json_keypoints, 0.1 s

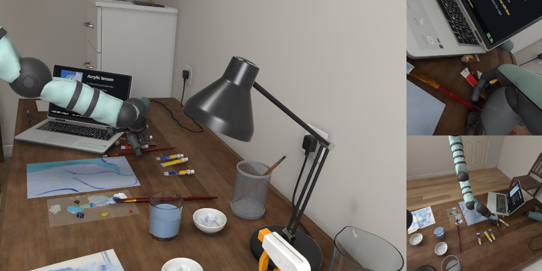R 594 -105 1, 24 -8 -97, 51 86 5, 8, tips 15 30 109, 22 63 110, 5 43 74, -11 40 66, -27 37 60. Base. Camera -164 -1015 547, 72 59 -36, 66 -74 11
{"arm": {"points": [565.5, -94.6, 116.6, 586.7, -116.7, -0.2, 601.4, -92.3, 1.3], "thumb": [15.3, 29.5, 108.5], "index": [22.3, 62.6, 109.7], "middle": [5.0, 43.4, 74.0], "ring": [-11.3, 40.0, 66.1], "little": [-27.0, 37.4, 59.7]}, "base": [0.0, 0.0, 0.000]}

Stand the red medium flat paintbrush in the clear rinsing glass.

{"arm": {"points": [573.6, -96.3, 111.6, 595.1, -118.8, -5.2, 609.6, -94.7, -3.8], "thumb": [15.5, 29.5, 109.0], "index": [22.3, 62.9, 109.9], "middle": [5.0, 43.3, 74.1]}, "base": [0.0, 0.1, 0.000]}
